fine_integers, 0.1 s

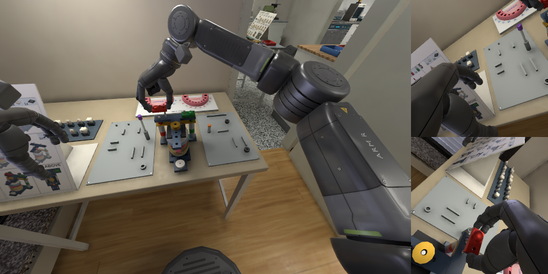R 564 47 994, 0 0 -100, 1 100 0, 41, tips 14 18 124, 23 74 126, 6 74 126, -10 43 56, -22 42 51. L 393 248 1013, 1 0 -100, -99 -17 -1, 74, tips 15 -2 124, 24 -91 126, 7 -92 125, -10 -40 66, -21 -39 59. Base. Camera 171 -16 1249, 67 -16 -72, -20 -98 4
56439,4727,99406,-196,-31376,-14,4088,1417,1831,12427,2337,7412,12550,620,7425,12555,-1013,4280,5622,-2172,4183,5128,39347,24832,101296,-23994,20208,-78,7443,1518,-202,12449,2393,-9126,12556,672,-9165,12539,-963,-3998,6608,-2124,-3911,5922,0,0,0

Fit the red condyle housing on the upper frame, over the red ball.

56412,4667,99183,-204,-31333,-86,2605,1494,3625,12125,2253,6543,12412,563,6419,12246,-1046,4230,5562,-2106,4098,5205,39358,24826,101278,-23992,20201,-54,7468,1522,-161,12448,2390,-9144,12554,668,-9183,12541,-969,-4001,6623,-2102,-3912,5924,12,-5,-2
